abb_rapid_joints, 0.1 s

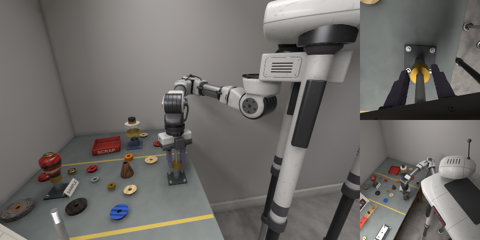R joints 22 96 -87 137 -83 88 -32, 467 237 73, 0 -1 -100, -56 -83 1, 39. Torso joints 637. Base. Camera 192 670 421, 48 -81 -33, -87 -50 -2
MoveAbsJ [22.5,96.3,-87.1,136.7,-83.3,87.6,-31.7], vmax, fine, tool0;
g_MoveTo 38.9;
Set_torso [637.0];
Set_base [0.0,0.0,0.0];

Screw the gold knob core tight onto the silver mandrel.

MoveAbsJ [22.3,94.7,-86.3,136.7,-83.9,89.4,-58.4], vmax, fine, tool0;
Set_torso [635.9];
Set_base [-0.2,-0.1,0.0];
